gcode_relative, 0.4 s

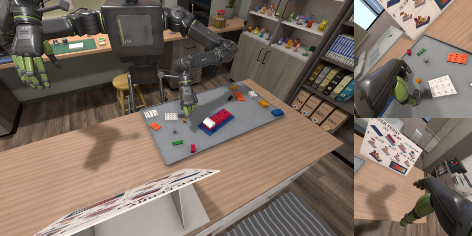R 485 -262 1116, 0 0 -100, 100 0 0, 96, tips 15 -12 123, 21 106 124, 4 106 125, -13 107 122, -28 104 102. L 462 187 855, 0 0 -100, -100 -7 0, 33, tips 15 -14 111, 15 -80 111, 6 -44 74, -10 -40 66, -21 -39 60. Base. Camera 1009 51 1390, -69 13 -71, 17 99 1

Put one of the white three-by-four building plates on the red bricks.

T1 G91 G1 X0.0 Y-0.3 Z-0.1
T2 G91 G1 X-26.9 Y-45.1 Z-12.8 A0.0 B-0.1 C-10.6 S34.6
T2 M100 (index) 0.0 0.2 1.1
T2 M100 (middle) -1.1 0.0 -0.2
